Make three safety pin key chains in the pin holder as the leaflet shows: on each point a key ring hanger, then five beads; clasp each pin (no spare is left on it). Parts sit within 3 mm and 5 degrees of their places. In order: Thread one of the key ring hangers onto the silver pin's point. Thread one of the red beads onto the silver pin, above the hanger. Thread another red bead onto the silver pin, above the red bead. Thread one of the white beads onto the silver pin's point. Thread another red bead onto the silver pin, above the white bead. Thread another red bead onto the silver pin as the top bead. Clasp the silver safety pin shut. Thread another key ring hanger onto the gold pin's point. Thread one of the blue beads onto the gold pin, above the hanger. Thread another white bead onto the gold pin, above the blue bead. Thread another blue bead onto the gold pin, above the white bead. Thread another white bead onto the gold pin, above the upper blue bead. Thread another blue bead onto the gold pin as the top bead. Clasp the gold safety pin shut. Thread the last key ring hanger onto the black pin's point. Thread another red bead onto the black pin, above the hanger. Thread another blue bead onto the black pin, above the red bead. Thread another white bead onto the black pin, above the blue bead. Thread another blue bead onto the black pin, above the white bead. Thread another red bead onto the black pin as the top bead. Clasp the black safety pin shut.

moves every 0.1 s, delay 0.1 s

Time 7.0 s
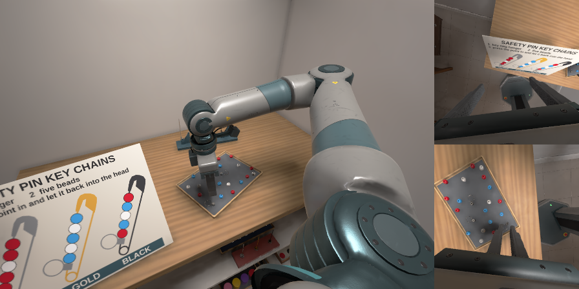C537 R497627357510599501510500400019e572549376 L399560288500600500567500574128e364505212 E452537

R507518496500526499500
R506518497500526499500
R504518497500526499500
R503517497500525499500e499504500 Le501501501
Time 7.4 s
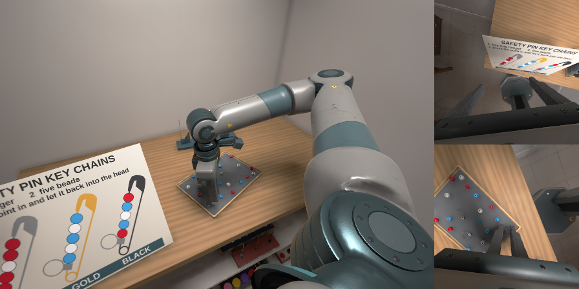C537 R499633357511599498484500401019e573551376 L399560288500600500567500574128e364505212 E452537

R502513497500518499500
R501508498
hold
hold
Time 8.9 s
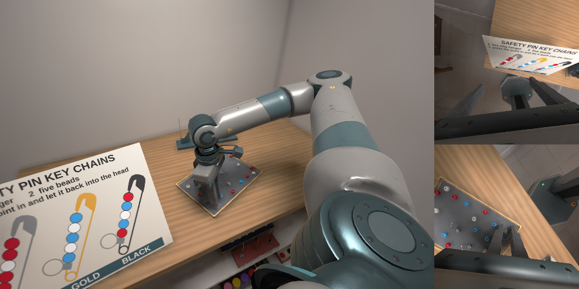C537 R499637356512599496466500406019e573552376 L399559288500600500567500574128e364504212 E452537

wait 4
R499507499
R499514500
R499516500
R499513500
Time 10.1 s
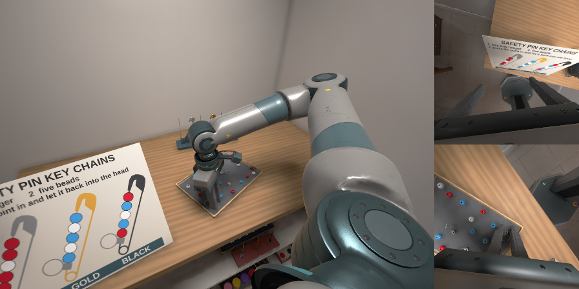C537 R499642356512599496466500406019e572553376 L399559288500600500567500574128e364504211 E452537

hold
R500499499500501500489
hold
hold
hold
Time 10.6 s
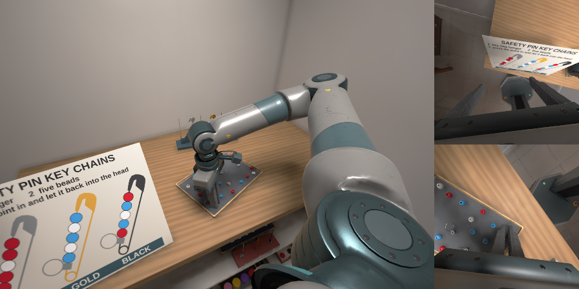C537 R499642356512599495465500406009e572554376 L399559288500600500567500574128e364504211 E452537

R500494498501495501500
R500485499501487501497
R499472500501480501505
R499460503500476501500
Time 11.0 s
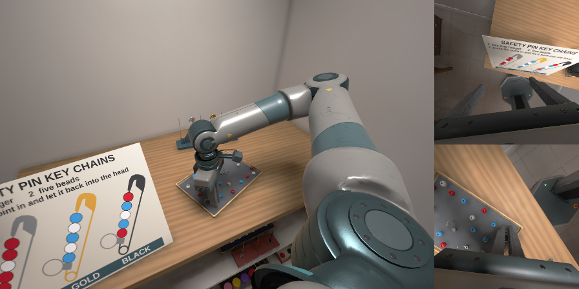C537 R499640356511599497472500404009e572553376 L399559288500600500567500574128e364504211 E452537

R497452507500474501500
R494449512500474501500e503481499
R491451519500474501500e498479499
R487454526500474501500e495482501
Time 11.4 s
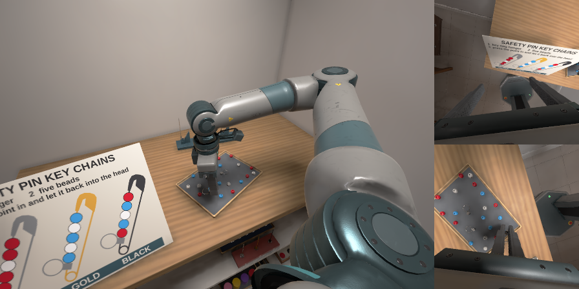C537 R498626359510600500500500400009e574549375 L399559288500600500567500574128e364505212 E452537

R484460533500473501500e492484501
R482465538500473501500e489489503
R481470542500473501500e488489503
R479473543500474501500
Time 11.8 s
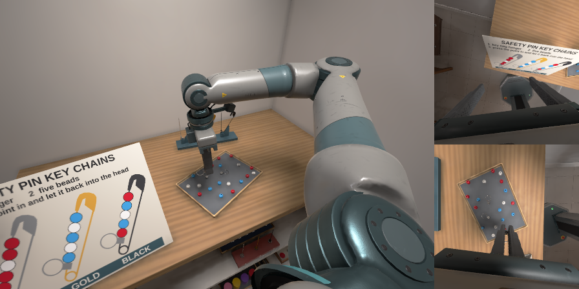C537 R493613370508600502529499404009e572543376 L399559288500600500567500574128e364505212 E452537

R479475544500474501500
R479477545501474502500
R478477545501473502500
R478479546500473502500
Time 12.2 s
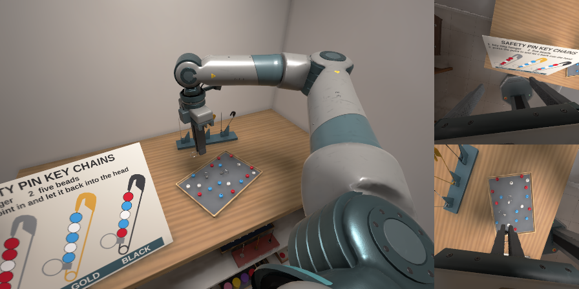C537 R486605384506600503555499416009e568541377 L399559288500600500567500574128e365504211 E452537

R478480546500473501500
R478481546500473501500
R478482546500473501500e471492505
R478482546500473501500e467491505
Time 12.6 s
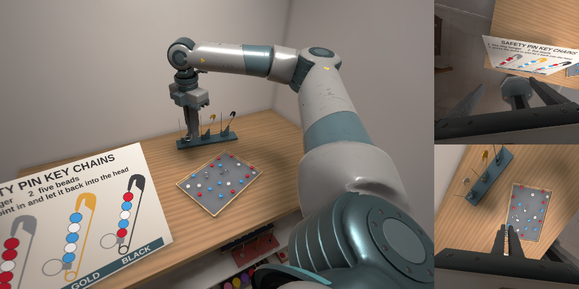C537 R478598401503600503579499439009e559538379 L399559288500600500567500574128e365504211 E452537

R477483547500474501500e465491504
R477484547500474501500e461493504
R477486547500474501500e459494503
R477487547500473501500
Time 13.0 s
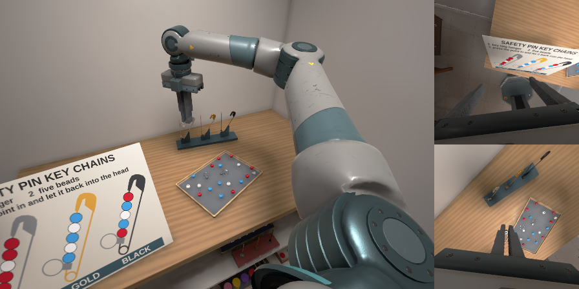C537 R472594415502600502592499461009e551536380 L399559288500600500567500574128e364504211 E452537

R477489547500473501500
R477490548500473501500
R478494547501473500500
R480501544501474500500
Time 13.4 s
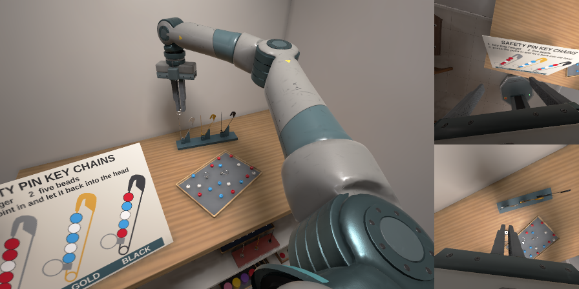C537 R465591430500600500599500490009e536535380 L399559288500600500567500574128e365504211 E452537

R484508535501474500500
R489513522500474500500
R495514511500478500500
R498510503501485500500
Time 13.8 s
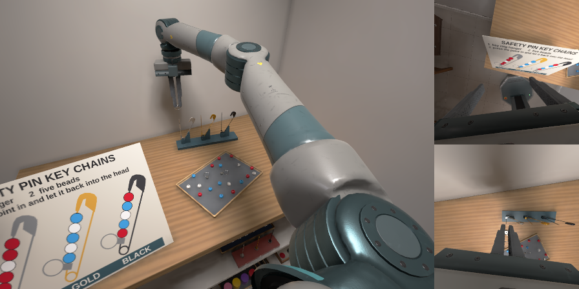C537 R460593441499600500598501519009e519536379 L399559288500600500567500574128e365504211 E452537

R500506500
hold
hold
hold
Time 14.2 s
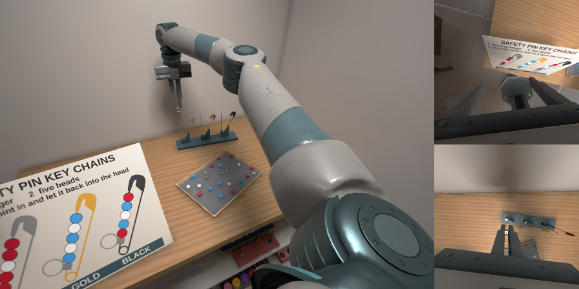C537 R459596442499600500596500528009e517538379 L399559288500600500568500574128e365504211 E452537

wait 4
R501498497
hold
hold
hold
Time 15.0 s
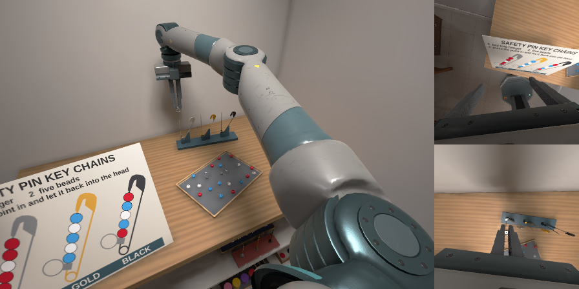C537 R460596442499600500596500528009e518538379 L399559288500600500567500574128e365504211 E452537

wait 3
R500506497
R500514496
R500520496
R500521496
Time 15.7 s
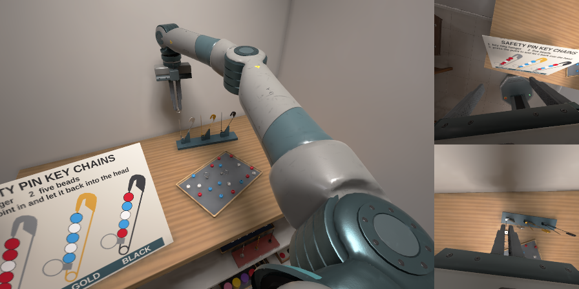C537 R459597442499600500596500528009e518539379 L399559288500600500567500574128e365504211 E452537

R500518497
R500515497500500500500
R501513498
R501515498
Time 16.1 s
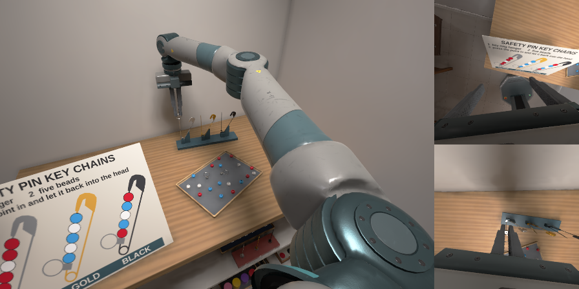C537 R459605441500600500596500528009e520542380 L399559288500600500567500574128e365504211 E452537

R501520498500501500500
R500527498500502500500
R500536498500503500500
R501544498500503500500
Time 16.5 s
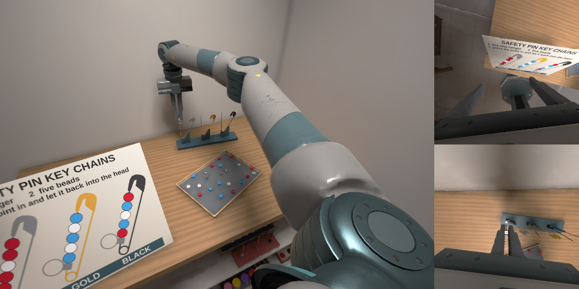C537 R459610441500600500596500527009e520545380 L399559288500600500567500574128e365504211 E452537

R501544499
R501540498
R500530498
R500519498
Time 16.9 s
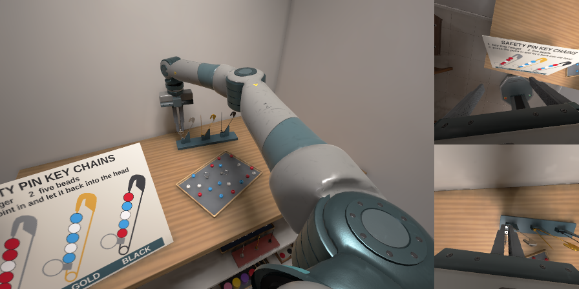C537 R460626441500600500597500524009e520553380 L399559288500600500567500574128e365504211 E452537

R500510498
hold
hold
hold
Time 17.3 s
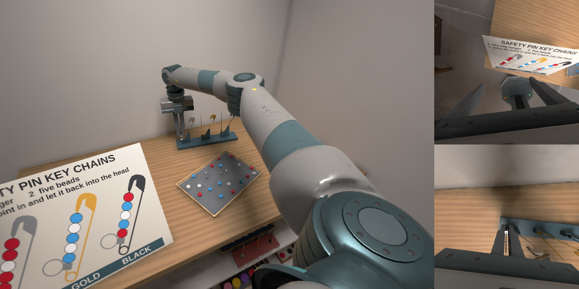C537 R459630441500600500597500524009e520555380 L399559288500600500567500574128e365504211 E452537

hold
R501498498500500500510
R501498498500500500506
hold
hold
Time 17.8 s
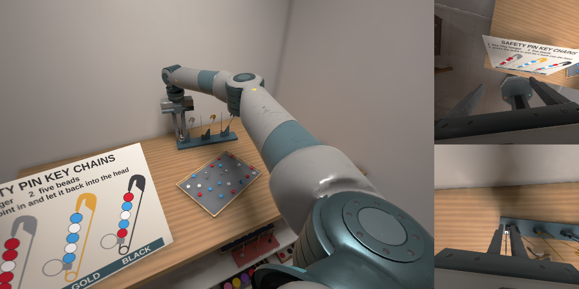C537 R460630441500600500597500524015e520555380 L399559288500600500567500574128e365504211 E452537

R500493498
R500485498
R500470498
R500455498
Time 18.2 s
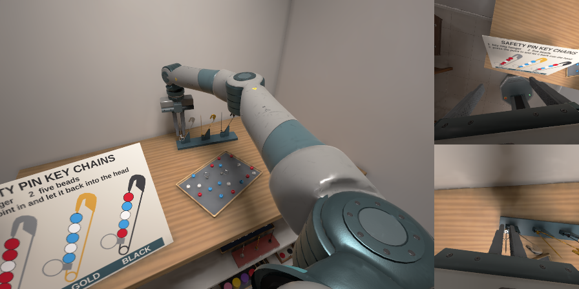C537 R460627441500600500597500524015e520553380 L399559288500600500567500574128e365504211 E452537

R500442498
R500435498
R502435492500501500507e496466497
R506439481500502499500
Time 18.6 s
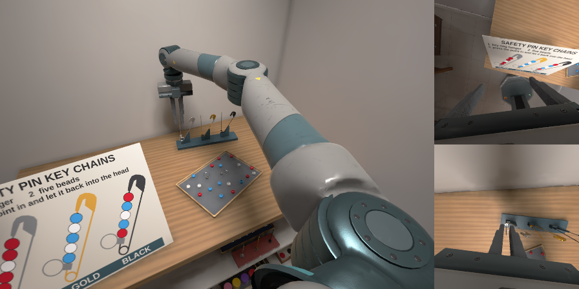C537 R459610441499600500597501524015e520547380 L399559288500600500567500574128e365504211 E452537

R512453466500504499500
R518473452500506500500
R521493442500508500500
R523507436499511500500
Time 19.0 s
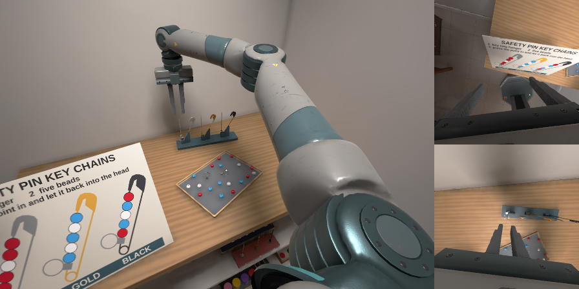C537 R464597429500600501598500519022e535537381 L399559288500600500567500574128e365504211 E452537

R523514434499513500500
R523519433499515500500
R522521433499516500500
R522523433498518500500
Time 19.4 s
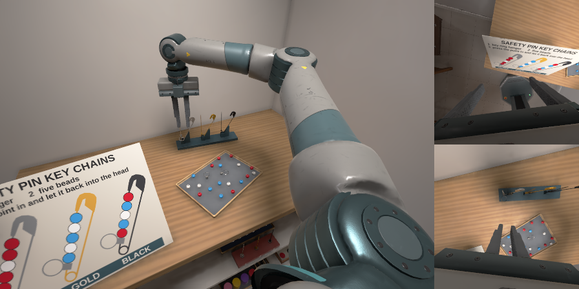C537 R470601411500600502600500506022e548539380 L399559288500600500567500574128e365504211 E452537

R522524434498519500500e532510496
R522526434498519500500e531509495
R522527435498518500500e527508495
R522530436498518500500
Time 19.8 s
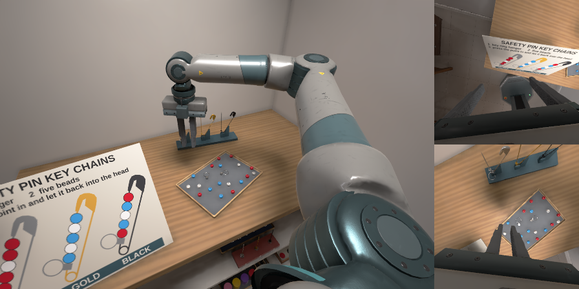C537 R477610389500600501599500484022e562543378 L399559288500600500567500574128e364505211 E452537

R521534439499517500500
R519541444499516500500
R515546453499515500500
R511548466499513500500
